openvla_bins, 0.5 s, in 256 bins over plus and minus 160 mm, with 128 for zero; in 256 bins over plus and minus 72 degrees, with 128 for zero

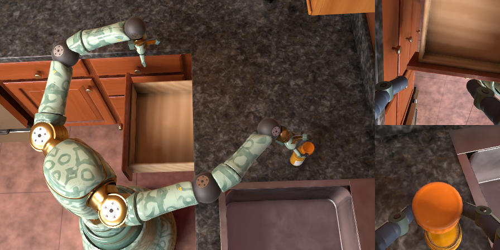R 373 71 1344, 78 34 53, -15 92 -37, 31, tips 0 -21 96, 0 21 96. L -150 -234 1482, 6 38 92, 11 92 -39, 46, tips 0 28 97, 0 -28 97. Camera 2330, -6 -38 -92

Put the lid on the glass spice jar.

119 130 133 128 128 128 49 128 128 128 128 128 128 128 128 128 128 128 128 141 128 128 128 128 128 128
